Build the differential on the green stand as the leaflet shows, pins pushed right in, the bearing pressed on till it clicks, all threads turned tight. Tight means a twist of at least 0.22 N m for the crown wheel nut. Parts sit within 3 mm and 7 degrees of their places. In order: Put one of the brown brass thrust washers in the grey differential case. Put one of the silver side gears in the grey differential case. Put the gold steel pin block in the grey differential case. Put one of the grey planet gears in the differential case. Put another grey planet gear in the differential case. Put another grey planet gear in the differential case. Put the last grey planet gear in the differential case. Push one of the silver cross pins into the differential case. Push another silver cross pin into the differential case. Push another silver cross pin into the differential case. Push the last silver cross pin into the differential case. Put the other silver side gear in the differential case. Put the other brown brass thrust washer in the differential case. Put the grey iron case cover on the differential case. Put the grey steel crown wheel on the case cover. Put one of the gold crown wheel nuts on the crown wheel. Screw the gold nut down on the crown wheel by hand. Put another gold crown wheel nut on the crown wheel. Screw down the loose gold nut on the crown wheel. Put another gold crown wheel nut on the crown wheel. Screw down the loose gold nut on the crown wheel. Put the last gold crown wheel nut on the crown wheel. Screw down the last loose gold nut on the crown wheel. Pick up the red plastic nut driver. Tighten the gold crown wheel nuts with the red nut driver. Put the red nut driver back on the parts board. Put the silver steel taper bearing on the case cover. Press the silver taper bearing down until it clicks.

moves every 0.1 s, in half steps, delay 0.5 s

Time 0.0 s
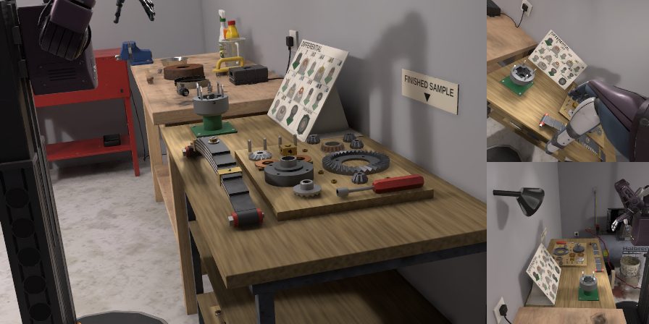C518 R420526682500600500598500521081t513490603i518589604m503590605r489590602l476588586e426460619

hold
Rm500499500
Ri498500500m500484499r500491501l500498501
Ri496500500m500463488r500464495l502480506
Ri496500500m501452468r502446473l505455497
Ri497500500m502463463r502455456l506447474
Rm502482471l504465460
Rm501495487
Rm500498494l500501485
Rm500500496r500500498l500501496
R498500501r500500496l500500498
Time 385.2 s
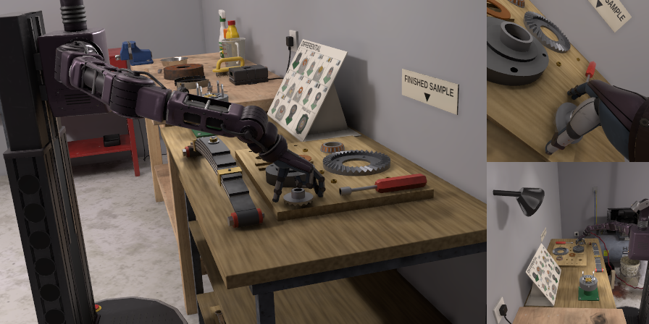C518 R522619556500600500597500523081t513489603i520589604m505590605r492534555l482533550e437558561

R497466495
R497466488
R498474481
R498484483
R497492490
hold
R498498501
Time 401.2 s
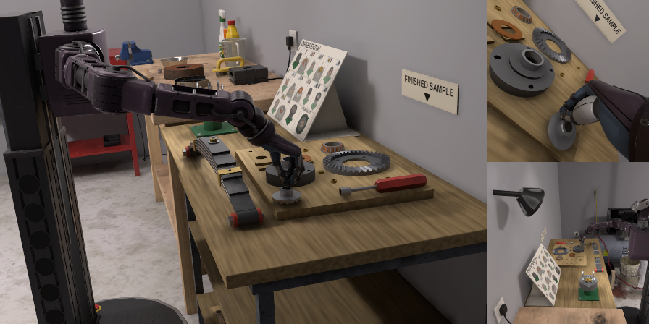C518 R516610561502600501597497526000t512537604i518545606m503542605r490546602l477544592e427554554

hold
R497498499
hold
hold
hold
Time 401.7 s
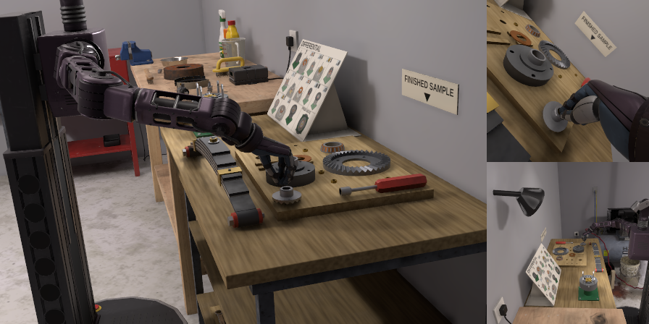C518 R511609553514599507590484541000t512537605i518545606m503542605r490546602l477544592e421556552

Rt501499500i500503501m500497498r500499500
Rt500485503i501517503m501491488r501493494l502497498
Rt499469502i499531502m502489472r502485478l507489489
Rt499464500i496538498m502494464r502486462l508485472
Rt501465496i496526497m501502472r501496461l505492463
Rt501479496i495517495r500503478l500500471
Rt501487497r500503492l499503486
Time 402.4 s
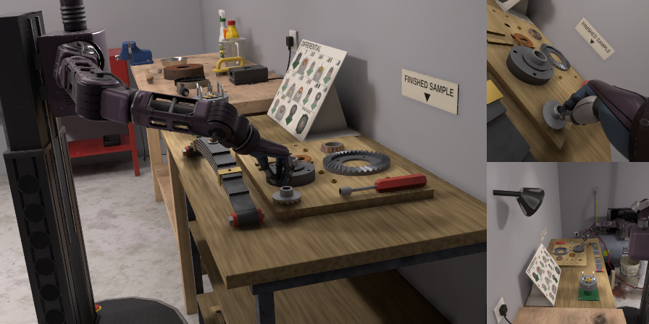C518 R511609553516598508589483542000t513534605i518549607m503539603r490544601l477543592e421556552

Ri499505498m500501497r500500498l500501496
Rm500501497r500500498l500500498
Rt500511501i500489500r500501498l499501498
Rm500501499
Rt500515501i500489500
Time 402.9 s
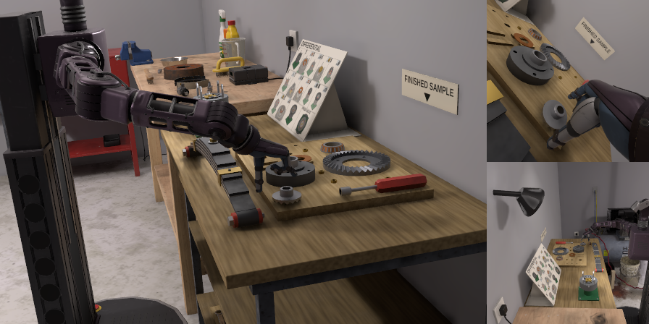C518 R511609553516598508589483542056t513492604i513585605m505535565r492533558l483532553e421556552

Rt500512500i500491499
Rt500512500i500488500
Rt500512500i500489500
Rt500504500i500496500r500500499l501500499
Rt501515498i502487498m500500498r500500498l501500498
Rt500502500i500498500m499500500r500500499l501500500
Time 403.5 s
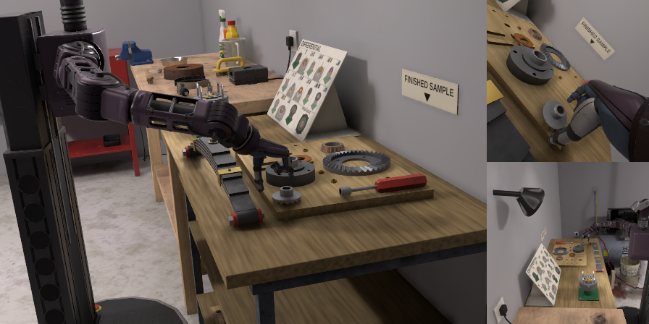C518 R511609553516598508589483542040t513503605i513574605m505537563r492534556l482533551e421556552

Rt499500500m500500501
Rt499497501i499505501m500500501r500500501l500500501
hold
Rt500501500
hold
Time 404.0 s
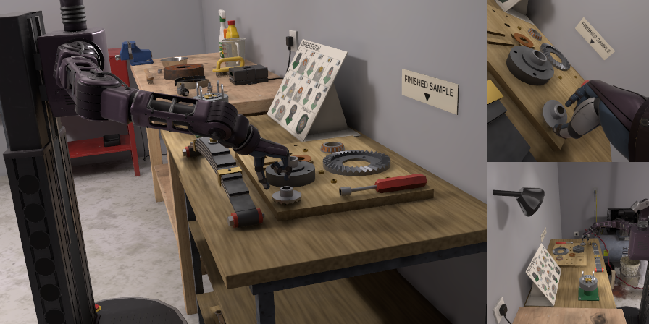C518 R511609553516598508589483542017t513518604i514558605m505537562r492534555l482533549e421556552

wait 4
R498512501500498500500
R496524502
R496528502
R498520501
R499516503
R499514503
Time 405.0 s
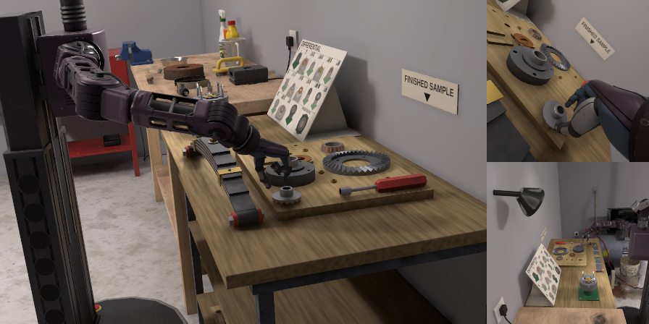C518 R511609553516598508589483542019t513517605i513562605m505537563r492534555l482533550e421556552

R496516502
R498514501
R499512503
R499512503
hold
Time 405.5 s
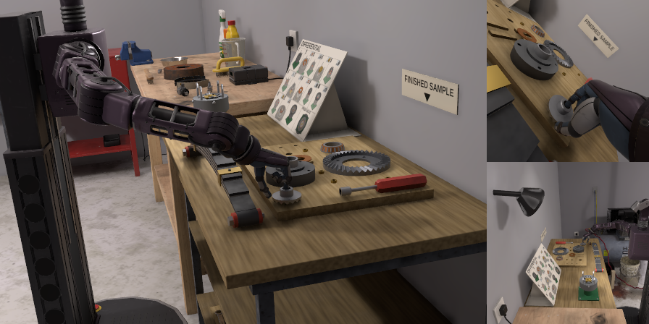C518 R511615553515598508589483543019t513517605i513562605m505537563r492534555l482533550e422559553

hold
R499498503
hold
hold
hold
